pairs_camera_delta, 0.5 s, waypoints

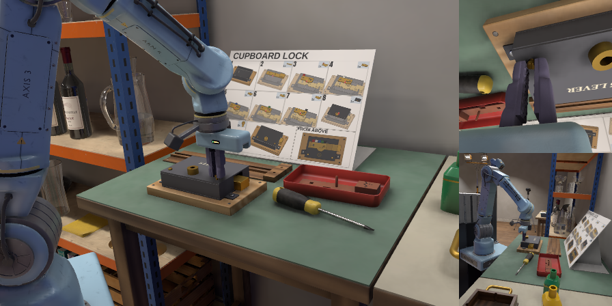R -29 35 841, 7 94 32, -81 -14 57, 8. Base. Camera 375, -7 -94 -32

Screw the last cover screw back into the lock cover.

position x=+0 y=+3 z=+1 grip=-8 | base forward=+0 left=+0 turn_left=+0.0
